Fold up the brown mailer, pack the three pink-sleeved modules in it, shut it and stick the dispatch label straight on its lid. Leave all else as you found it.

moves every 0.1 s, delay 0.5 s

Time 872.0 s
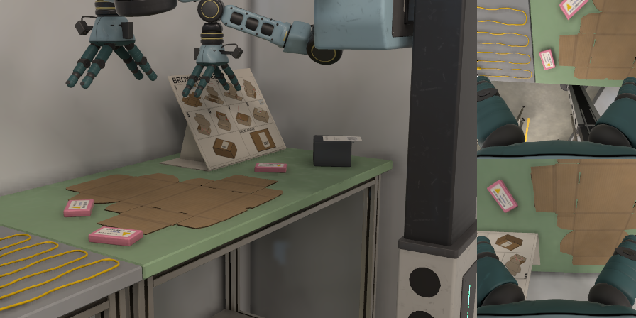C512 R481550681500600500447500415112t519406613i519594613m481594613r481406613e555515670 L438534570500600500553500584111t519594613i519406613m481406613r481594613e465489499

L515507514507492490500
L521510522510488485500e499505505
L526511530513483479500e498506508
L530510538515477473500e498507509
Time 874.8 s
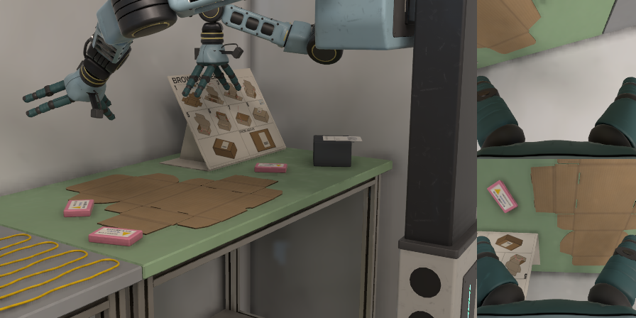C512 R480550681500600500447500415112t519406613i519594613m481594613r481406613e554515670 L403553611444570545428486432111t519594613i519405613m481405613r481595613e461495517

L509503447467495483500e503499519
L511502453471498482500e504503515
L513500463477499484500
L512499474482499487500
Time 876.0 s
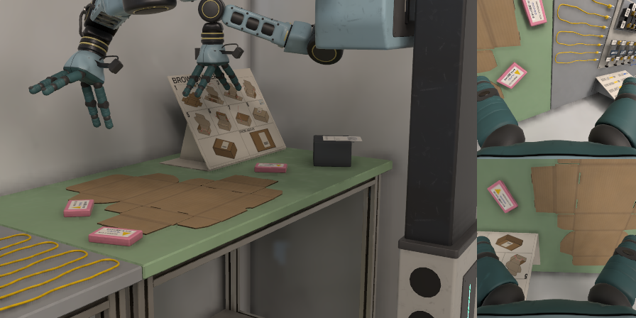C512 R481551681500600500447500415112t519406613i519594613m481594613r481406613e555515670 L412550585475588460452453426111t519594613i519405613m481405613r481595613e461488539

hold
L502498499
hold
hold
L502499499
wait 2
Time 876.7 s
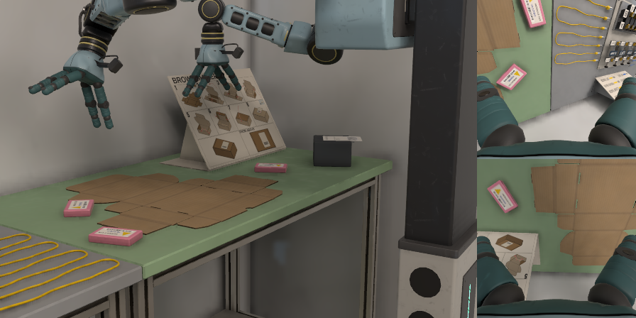C512 R481551681500600500447500415112t519406613i519594613m481594613r481406613e554515670 L412550585475588460452453426111t519594613i519405613m481405613r481595613e461488540

R506498512506500496500
R510497524513500492500
R514497536518501488500
R515496540521501487500
R516497541521501487500
R515497538520500488500
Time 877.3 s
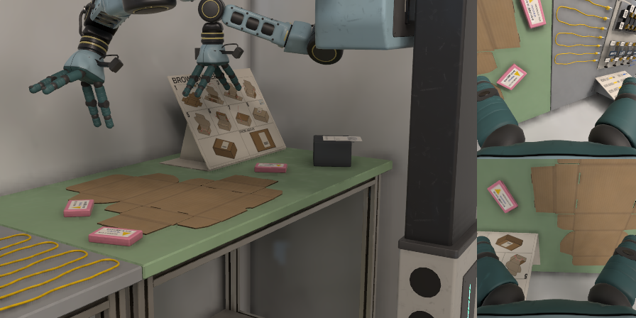C512 R481550682501600502447502415112t519406613i519594613m481594613r481406613e554515671 L412550585475588460452453426111t519594613i519405613m481405613r481595613e461488539

R512499530516500490500
R509500521512500493500
R506501512507500496500
hold
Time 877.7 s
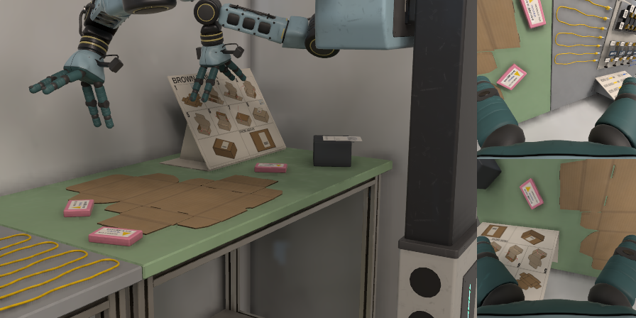C512 R486549698518595527449532420112t519406613i519594613m481594613r481406613e553510673 L412550585475588460452453426111t519594613i519405613m481405613r481595613e461488539

hold
hold
hold
hold
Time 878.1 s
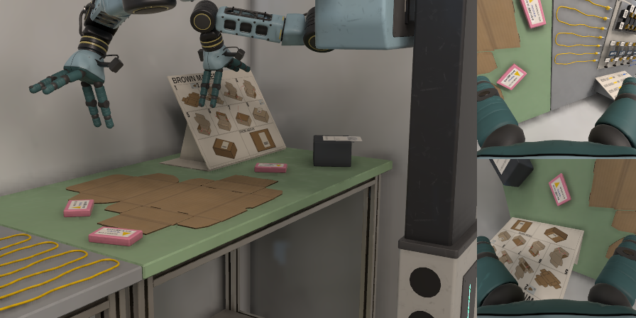C512 R489550705525589539452546425112t519406613i519594613m481594613r481406613e552508674 L412550585475588460452453426111t519594613i519405613m481405613r481595613e460488539

hold
R502499498
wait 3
R502500499
R502502499e498502499 L501503499e501504502
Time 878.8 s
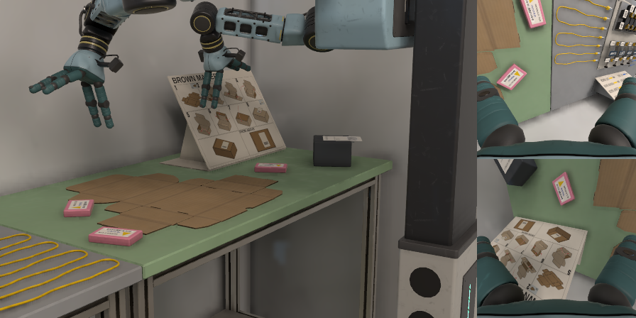C512 R489550706525588540453547425112t519406613i519594613m481594613r481406613e552508674 L412550585475588460452453426111t519594613i519405613m481405613r481595613e461488539

R502508499e498507499 L501508499e501510502
R501515499e497514499 L502515499e501517502
R501521499e497521498 L501521499e501522502
R501527499e497525498 L501527499e501526503
R501531499e498527498 L501531499e501529504
R501531499e498527498 L502531499e501530503
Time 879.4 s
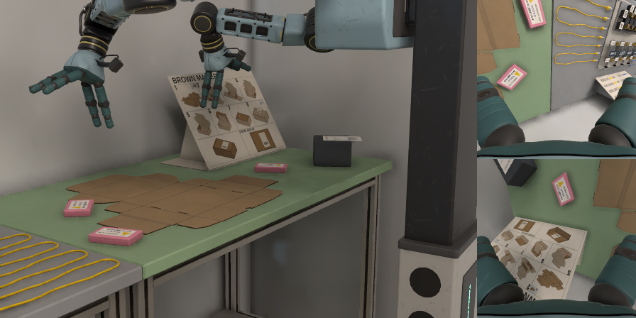C512 R490550705525588539452547425112t519406613i519594613m481594613r481406613e552509674 L412550585475588460452453426111t519594613i519405613m481405613r481595613e461489539

R502528499e498526498 L502528499e501529503
R502524500e498524499 L501524499e501526503
R502524499e498524499 L501523499e501525503
R501524499e497524499 L501524499e501525503
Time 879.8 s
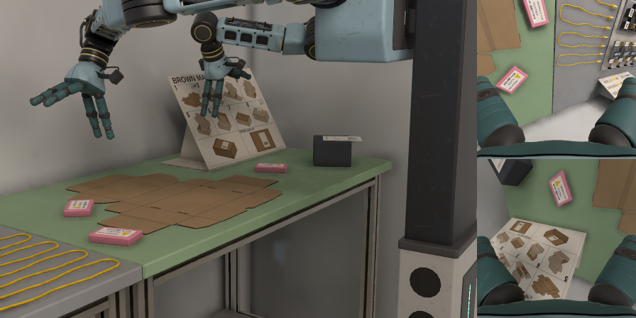C512 R489558705525588539453547425112t519406613i519594613m481594613r481406613e552517674 L412558585475588460452453426111t519594613i519405613m481405613r481595613e461497539

R501525499e497525498 L501525499e501526503
R501524500e497524499 L501524499e501526503
R501524500e498524499 L501524499e501526502
R501525499e498524499 L502525499e501526502
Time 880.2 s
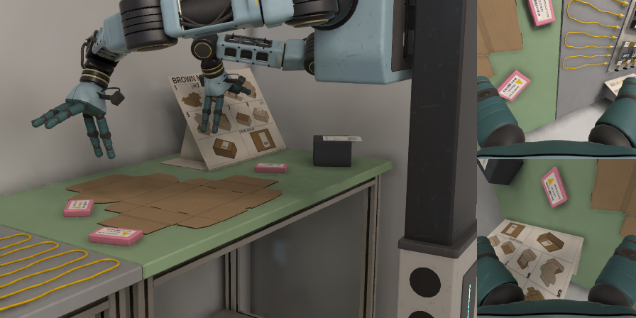C512 R490569705525588539453547425112t519406613i519594613m481594613r481406613e552526673 L412570585475588460452453426111t519594613i519405613m481405613r481595613e461507539

R502524499e498524499 L502524500e501526503
R502524499e498524499 L501524500e501525503
R501523499e498524499 L501523499e501525503
R501524499e497524499 L501524499e500526502
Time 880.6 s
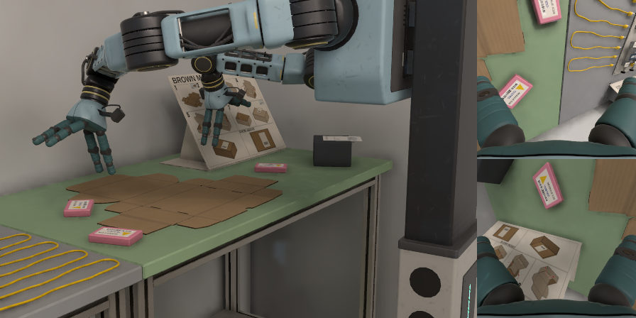C512 R489577705525588539453547425112t519406613i519594613m481594613r481406613e552535673 L412577585475588460452453426111t519594613i519405613m481405613r481595613e461516539

R501522499e497524499 L501522499e500525502
R501518500e497522500 L501518499e500523501
R501511500e498515500 L501511499
hold
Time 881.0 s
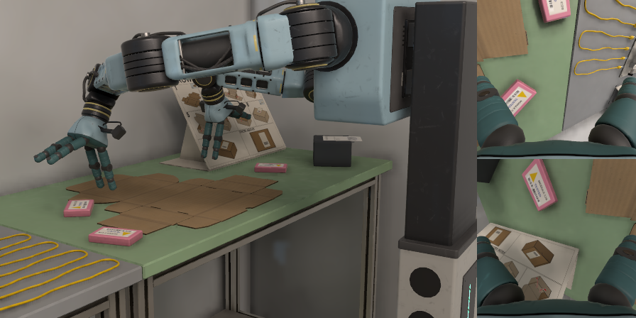C512 R490586705525588539453547425112t519406613i519594613m481594613r481406613e552544673 L412586585475588460452453426111t519594613i519405613m481405613r481595613e461524540

hold
R502500499
hold
hold
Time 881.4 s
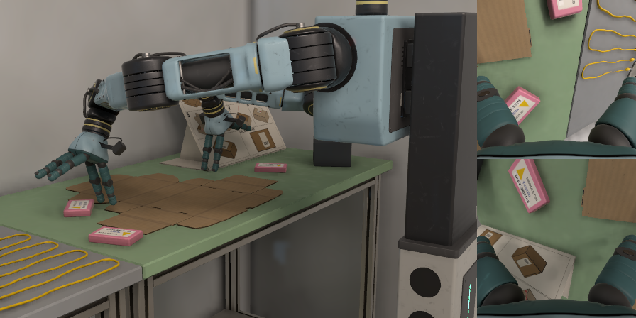C512 R489594705525588539453547425112t519406613i519594613m481594613r481406613e552552674 L412594585475588460452453426111t519594613i519405613m481405613r481595613e460532539

hold
R500500499
R498501499 L500501499501499501500
R496502500 L499502499
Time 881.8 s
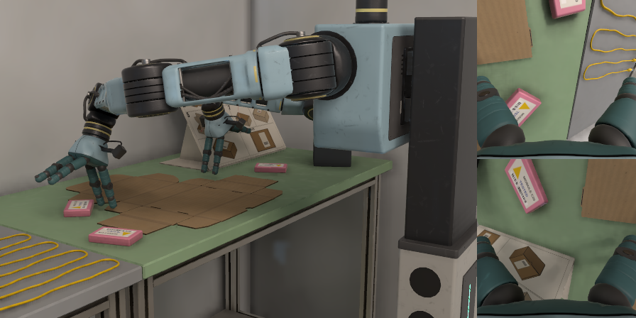C512 R490594705525588539453547425112t519406613i519594613m481594613r481406613e552553674 L412594585475588460452453426111t519594613i519405613m481405613r481595613e460533539

R496503500 L499504498
R498505500 L499505499
R501506499 L500505499
R502506499 L501505500
R502505499 L502504499
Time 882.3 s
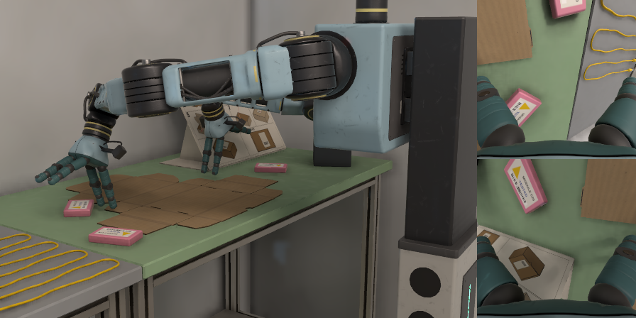C512 R489595705525588539453547425112t519406613i519594613m481594613r481406613e551552673 L412595585475588460453453425111t519594613i519405613m481405613r481595613e460533539

R501504499 L502504499
R501504499 L501504499
R501503499 L501504499
R501504500 L501504499
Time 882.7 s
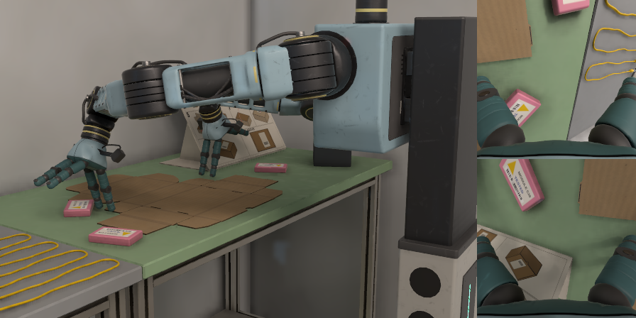C512 R488597705525588539453547425112t519406613i519594613m481594613r481406613e550553673 L411597585475588461453453425111t519594613i519405613m481405613r481595613e461534540

R501505500 L501505499
R501500500 L501500500
L500499500i500501500
Lm500501500
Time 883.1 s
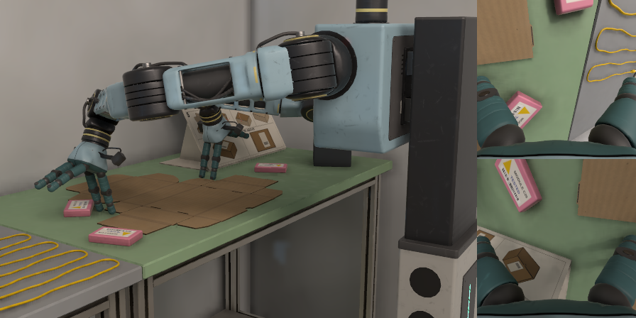C512 R488598705525588539452547425112t519406613i519594613m481594613r481406613e550553672 L412598585475588461453453425111t519594613i519405613m481405613r481595613e461535540

Ri500499500m500499500
R501499499i500499499m500499499
Li500498498m500500499
Li500497497
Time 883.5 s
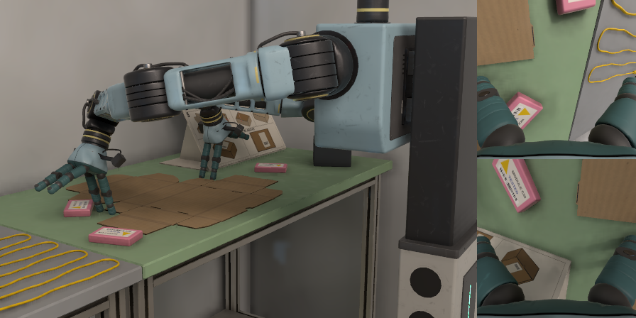C512 R488598705525589539452546425112t519406613i519595613m481595613r481406613e550553672 L412599585475589462453454424111t519594613i519405613m481405613r481595613e461535540

R500501497501500499500i500504495m500504495 L503501501i500497496m500497496
R498502495502500499500i500507493m500507493 L505502505498500501500i500497496m500495495
R496502493i500509492m500509492 L506501507i500496496m500493494
R496501492i500512490m500512490 L506500507i500493494m500491492
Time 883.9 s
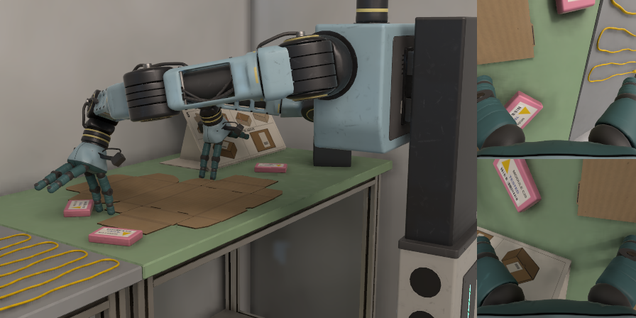C512 R488598705525589539452546425112t519406613i519590616m481590616r481406613e550553672 L412598585475589461453454425111t519594613i519408615m481409615r481595613e461535540

R497499494i500513488m500512489 L505498506i500491492m500491492
R498496496i500512488m500511489 L503495503i500492492m500493493
R499492496i500510489m500510490 L503492503499501500500i500493493
R498489495i500510488m500510489 L503489503i500492492m500493492
